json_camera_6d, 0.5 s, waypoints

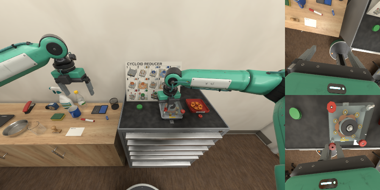R 134 80 559, -1 77 64, 99 -9 13, 23. L -310 -12 469, 0 77 64, 100 -1 1, 110. Base. Camera 531, 0 -76 -65
{"right": {"position": [0.134, 0.080, 0.559], "rotation": [-0.159, -0.636, 0.755, 0.987, -0.093, 0.130], "gripper": 0.023}, "left": {"position": [-0.310, -0.012, 0.469], "rotation": [-0.012, -0.643, 0.766, 1.000, -0.008, 0.009], "gripper": 0.110}, "base": [0.000, 0.000, 0.000]}

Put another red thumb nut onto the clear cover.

{"right": {"position": [0.135, 0.085, 0.564], "rotation": [-0.159, -0.636, 0.755, 0.987, -0.093, 0.130], "gripper": 0.012}, "left": {"position": [-0.310, -0.012, 0.469], "rotation": [-0.012, -0.644, 0.765, 1.000, -0.008, 0.009], "gripper": 0.110}, "base": [0.000, 0.000, 0.000]}
